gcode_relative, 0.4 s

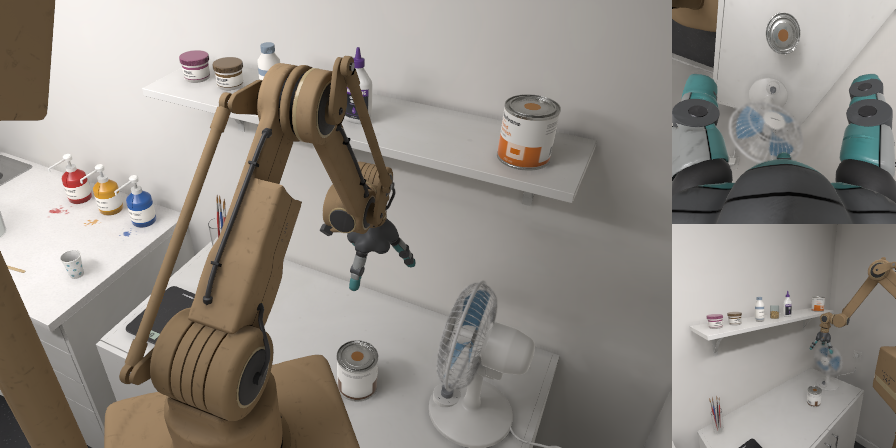R 459 -370 456, 5 -6 -100, 64 -76 8, 133, tips 0 -80 119, 69 40 120, -70 40 119. Camera -518 -15 1328, 77 -21 -60, -28 -96 -2

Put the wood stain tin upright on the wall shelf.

G91 G1 X22.8 Y23.4 Z-81.7 A2.3 B2.2 C2.1 S132.8
